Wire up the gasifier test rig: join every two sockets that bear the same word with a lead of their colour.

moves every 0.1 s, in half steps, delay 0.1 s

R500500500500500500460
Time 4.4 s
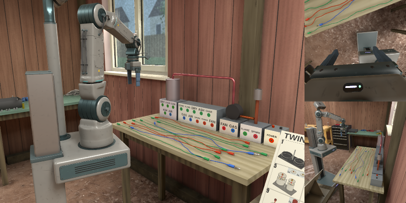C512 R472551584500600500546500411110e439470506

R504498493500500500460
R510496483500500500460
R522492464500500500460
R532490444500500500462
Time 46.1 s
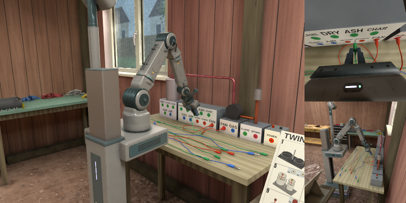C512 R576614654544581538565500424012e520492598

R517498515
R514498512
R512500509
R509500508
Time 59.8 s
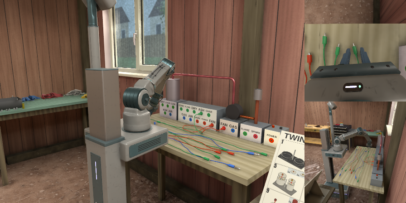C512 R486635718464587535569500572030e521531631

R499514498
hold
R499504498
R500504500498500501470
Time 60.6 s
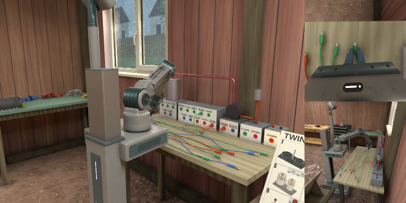C512 R486637719464586535570500572012e522532631

hold
R500498497500500500504
R505492496
R510482497500506500500
R513476497500514500500
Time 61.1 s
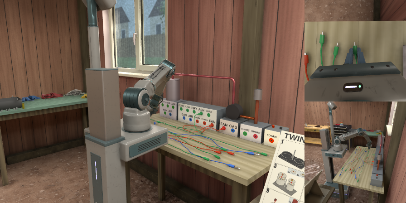C512 R487636718464586535570500572012e522530630

R513476497500522500500
R514480499500528500500
R513488500499534498500
R511490501499536498500
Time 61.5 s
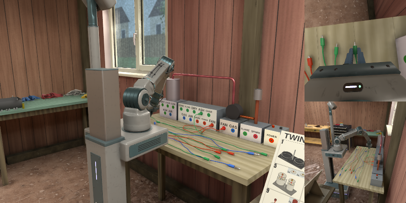C512 R490632718471586541581500558012e517523629

R511490501502536499500
R514492502502536499500
R514494502500538500500
R511494501500538500500
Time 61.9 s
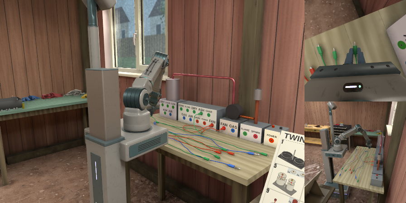C512 R492630718483586547594500534012e507516630

R513494500500536500500
R514492502502536499500
R514494502500538497500
R514496502499538498500
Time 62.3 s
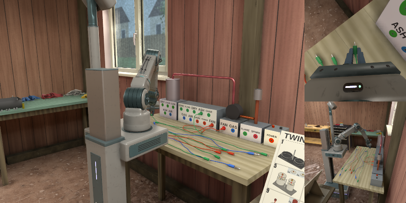C512 R495629718497586551600500507012e493513631

R514496502500536500500
R516496500500536500500
R514496499502538499500
R513498500502538499500
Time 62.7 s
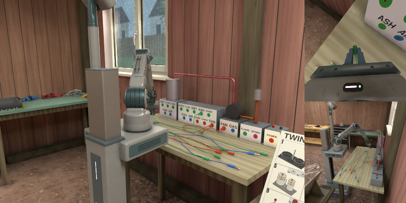C512 R498628719510587549598500479012e478513633

R514498502500536500500
R517498502500536500500
R516498500502536499500
R513500500500538497500
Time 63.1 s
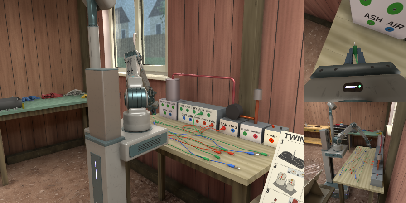C512 R501628719523586545588501453012e462518634

R514500502500538500500
R515500503500534500500
R521502504502528499500
R521502507502524499500
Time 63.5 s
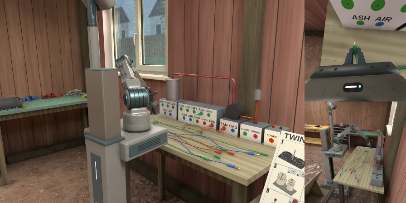C512 R505629719534586537573500432012e451527636

R516504508500516500500
R512504506500508500500
R508504501
hold
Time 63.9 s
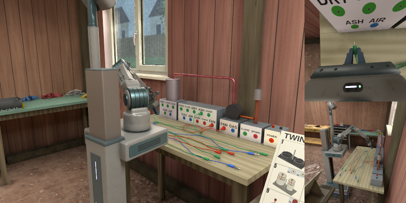C512 R508629720538586533566500425012e449531637

hold
hold
hold
R508500507
R520502515
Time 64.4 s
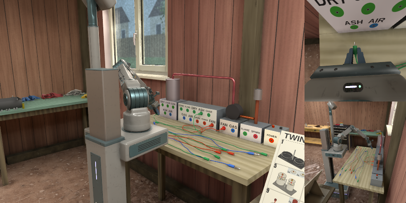C512 R508630721538586534566500425012e450531637

R530504522
R534504527500502500500
R531504524
R523502520
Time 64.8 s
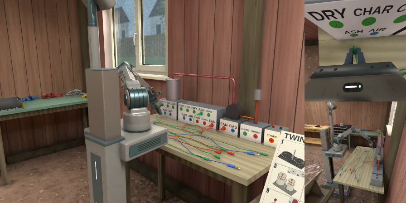C512 R515630726539586533565500424012e456535641

R521500517
R518500516
R520500515502500499500
R518500516503500498500
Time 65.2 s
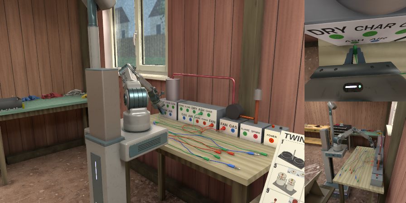C512 R519631729539586533565500424012e459538642

R518498516503498498500
R520498519505498496500
R520498520506498495500
R520498520
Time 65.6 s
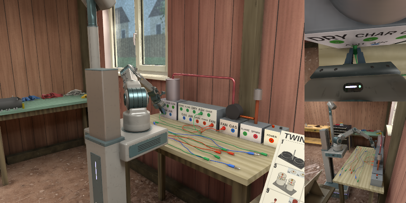C512 R520631730539586533565500424012e461540643

R522498521
R522498521506500495500
hold
R523498520
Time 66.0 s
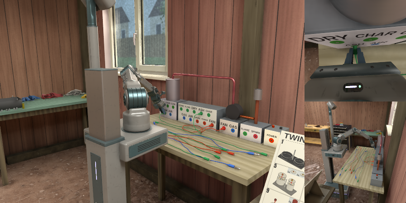C512 R520630730539586532564499423012e461540643

R523498520508498494500
hold
hold
R517500515505498496500e497510502
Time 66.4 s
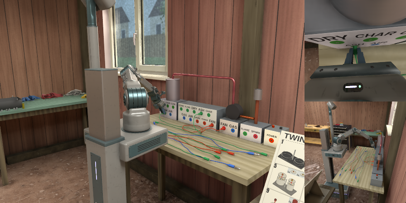C512 R520630731539586533565500424012e461540643

R510500510503498498500
R505500503502500499500
R500500500500500500500
R499500498
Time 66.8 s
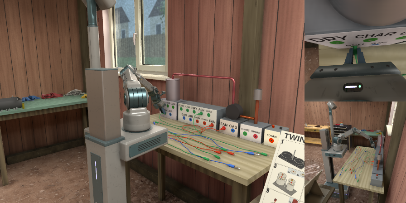C512 R521630731539586533565500424012e460540643

R500500497500500500500
R499500498
hold
R499500498500500500510
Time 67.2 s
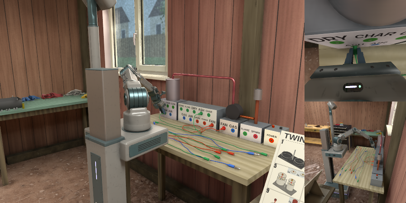C512 R521630731539586533565500424012e460540643

hold
hold
hold
R499500498498500501504
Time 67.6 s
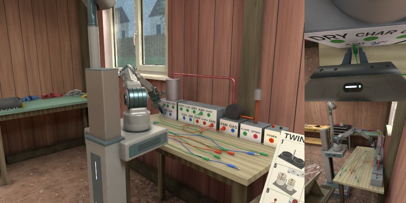C512 R520630730539586533565500424022e459539643

R498496494
R494490489
R484482480502496499500
R472476468500492500500
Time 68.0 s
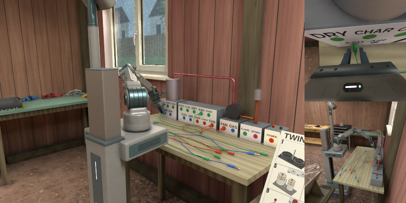C512 R518629728538586534566500425026e458536641

R464472454500484500500
R462470446500476500500
R463474437498470501500
R466480435498466501500
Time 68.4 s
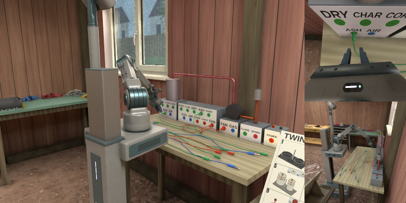C512 R510623717532586539578500437026e458518633

R473486437498464501500
R479492438497464500500
R486498440498464501500
R488504443498464501500
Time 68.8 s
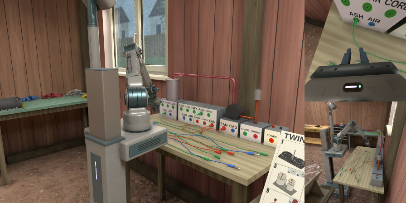C512 R505621704520586546592500460026e473502625

R493506447498464501500
R492510448498464501500
R490514452498464501500
R490516455498466501500
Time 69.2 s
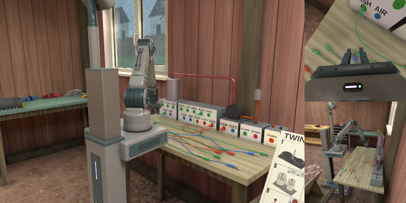C512 R503622693507587549599500486026e493497618

R489520463500472503500
R490520472500478503500
R494518482500488500500
R495512491500494500500
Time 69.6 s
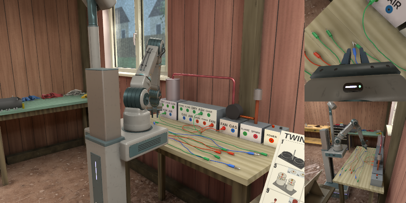C512 R501626686499587550600500503026e505498616

R498508497
hold
hold
hold
